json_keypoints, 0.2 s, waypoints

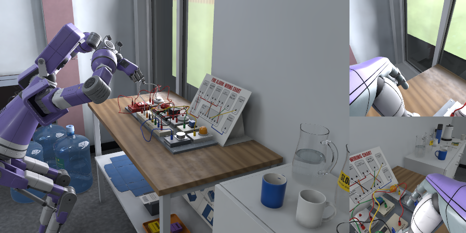R 526 -253 1102, 50 20 -84, 34 -94 -2, 34, tips 15 13 124, 15 80 125, 6 44 74, -10 40 66. L 544 169 1102, 50 -19 -85, -34 -94 1, 34, tips 15 -13 124, 15 -80 125, 6 -43 74, -10 -40 66. Base. Camera -52 -1826 1552, 42 84 -36, 90 -44 1
{"right": {"points": [465.7, -277.3, 1202.6, 516.5, -227.9, 1102.1, 534.8, -278.2, 1100.9], "thumb": [14.9, 13.4, 124.2], "index": [15.0, 80.2, 125.5], "middle": [6.4, 43.6, 74.3], "ring": [-10.0, 39.8, 65.7]}, "left": {"points": [484.8, 191.7, 1203.2, 535.2, 144.2, 1101.7, 553.6, 194.5, 1101.4], "thumb": [15.1, -13.3, 124.2], "index": [15.0, -80.3, 125.2], "middle": [5.9, -43.5, 74.0], "ring": [-9.9, -40.4, 65.9]}, "base": [0.0, 0.0, 0.000]}

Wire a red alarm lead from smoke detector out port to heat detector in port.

{"right": {"points": [443.3, -287.2, 1207.2, 493.2, -237.9, 1106.3, 511.5, -288.1, 1105.0], "thumb": [14.9, 13.6, 124.2], "index": [14.7, 80.1, 125.4], "middle": [6.4, 43.7, 74.0], "ring": [-10.1, 39.7, 65.5]}, "left": {"points": [463.1, 201.6, 1208.6, 512.6, 154.1, 1106.5, 531.0, 204.6, 1106.1], "thumb": [15.1, -13.1, 124.2], "index": [15.0, -80.4, 125.2], "middle": [5.8, -43.0, 73.5], "ring": [-9.9, -40.5, 65.6]}, "base": [0.1, 0.0, 0.000]}
